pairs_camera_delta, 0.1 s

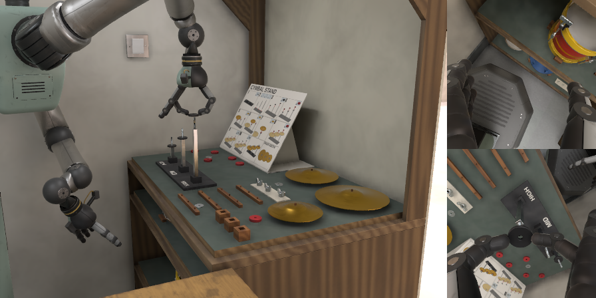R -92 -103 1308, 1 97 23, -99 -2 12, 27, tips 0 -25 129, 23 91 138, 0 20 130, -23 92 138. L -393 284 1385, 37 70 60, 81 7 -58, 126, tips 0 76 145, 23 -74 147, 0 -74 147, -23 -74 147. Base. Camera 1254, -1 -97 -24

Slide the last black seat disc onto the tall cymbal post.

R: position x=+0 y=+0 z=-1 rotation rx=+0.0 ry=+0.0 rz=-0.1 grip=-14 thumb thumb_x=+0 thumb_y=+3 thumb_z=-1 index index_x=+0 index_y=+0 index_z=+0 middle middle_x=+0 middle_y=-4 middle_z=-2 ring ring_x=+0 ring_y=+0 ring_z=+0 | L: position x=+0 y=+0 z=+0 | base forward=+0 left=+0 turn_left=+0.0
